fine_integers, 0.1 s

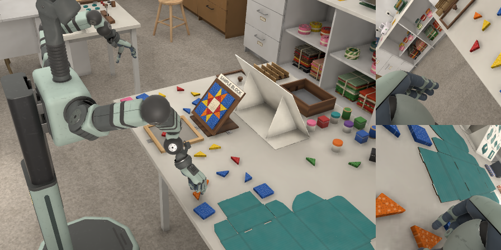R 388 -422 875, 1 0 -100, 44 -90 0, 19, tips 13 17 105, 13 61 106, 6 36 62, -8 34 55. L 441 399 1051, -1 1 -100, -99 -17 1, 81, tips 13 10 103, 18 -89 104, 3 -89 105, -11 -90 102. Base. Camera -160 -1357 1929, 39 72 -57, 88 -48 0
38838,-42198,87494,30596,7109,92,1894,1271,1692,10465,1301,6071,10576,554,3622,6238,-849,3386,5514,44111,39893,105051,24008,-20224,-188,8060,1262,1028,10332,1775,-8899,10427,335,-8948,10526,-1056,-9013,10209,0,0,0

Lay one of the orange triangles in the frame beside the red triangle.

38798,-42229,86439,30603,7133,94,1059,1271,2192,10465,1301,5371,10576,554,3623,6250,-851,3375,5449,44085,39903,105064,24010,-20227,-161,8060,1260,1028,10332,1775,-8898,10428,335,-8947,10526,-1057,-9014,10208,-16,16,2
